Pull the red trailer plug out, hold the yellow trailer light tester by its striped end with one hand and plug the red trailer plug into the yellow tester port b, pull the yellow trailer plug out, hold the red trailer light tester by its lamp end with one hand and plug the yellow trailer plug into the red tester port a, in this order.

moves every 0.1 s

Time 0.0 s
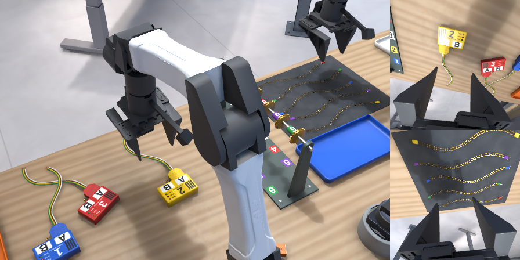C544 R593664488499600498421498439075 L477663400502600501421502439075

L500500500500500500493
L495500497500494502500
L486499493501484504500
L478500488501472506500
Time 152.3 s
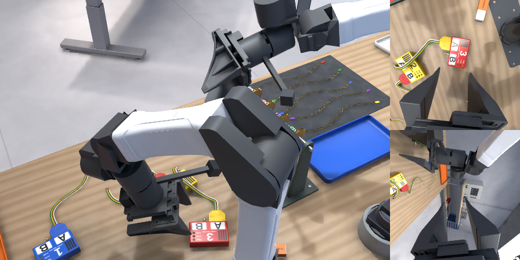C544 R501627401411530465485409460044 L496674367537593500507498400064

L492464484501510524500
L495477486498508516500
L496486489
L498492493497504505500
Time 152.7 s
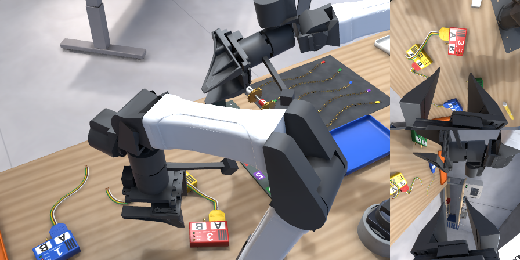C544 R501627401411530465485409460044 L494664364514599503500503400064

hold
hold
hold
hold
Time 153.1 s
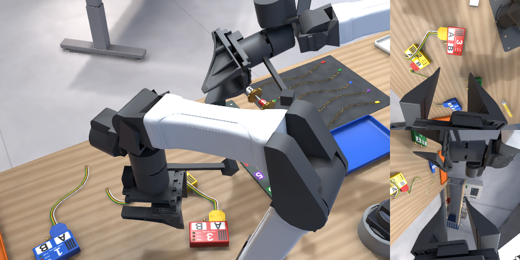C544 R501627401411530465485409460044 L493664363513599501499501400064

hold
hold
hold
hold
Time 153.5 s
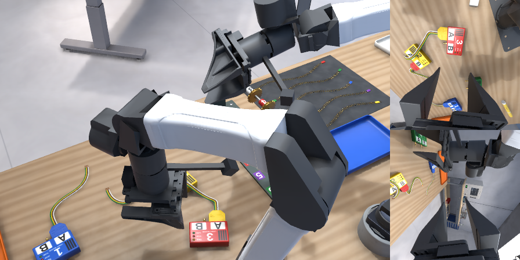C544 R501627401411530465485409460044 L493664363513599501499501400064

done
